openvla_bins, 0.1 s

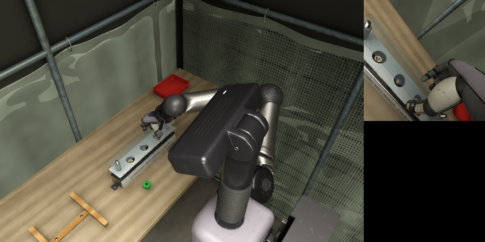R -106 46 1131, 1 71 71, -82 -40 41, 27, tips 12 12 105, 13 67 106, 5 37 62, -8 34 55. Base. Camera 977, -1 -71 -71

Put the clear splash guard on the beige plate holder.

124 130 130 128 129 129 86 128 128 128 128 128 128 128 128 128 128 128 128 128 128 128
